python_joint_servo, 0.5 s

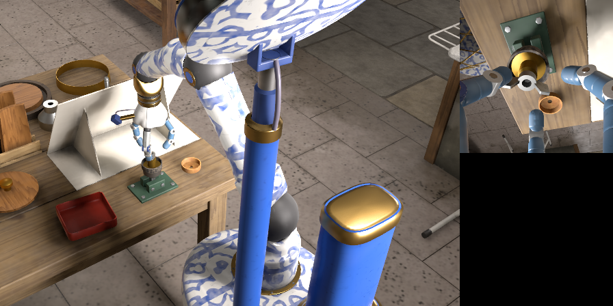R joints -19 28 -20 97 11 56 37, 532 32 936, 0 -1 -100, 75 -66 0, 59, tips 0 -37 146, 33 19 147, -33 19 147. Torso joints 497. Base. Camera -637 643 1968, 63 -47 -62, -57 -82 4
arm.servo_j([-0.330, 0.496, -0.342, 1.698, 0.184, 0.981, 0.650])
arm.gripper.move(0.059)
arm.move_thumb(0.000, -0.037, 0.146)
arm.move_index(0.033, 0.019, 0.147)
arm.move_middle(-0.033, 0.019, 0.147)
torso.move(0.497)
base.move(0.000, 0.000, 0.000)

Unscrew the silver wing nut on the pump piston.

arm.servo_j([-0.352, 0.490, -0.341, 1.734, 0.182, 0.959, 0.680])
arm.gripper.move(0.061)
arm.move_thumb(0.000, -0.039, 0.147)
